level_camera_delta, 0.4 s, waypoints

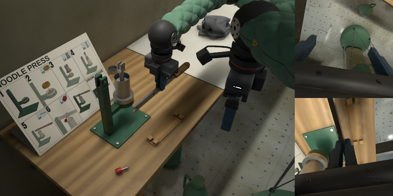R 45 631 744, 0 100 0, 78 0 -63, 7. L 195 445 446, 0 100 0, 42 0 91, 110. Base. Camera 821, 0 68 73, 100 0 0

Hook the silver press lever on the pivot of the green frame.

R422362549500496500493 L500500500 B500500500
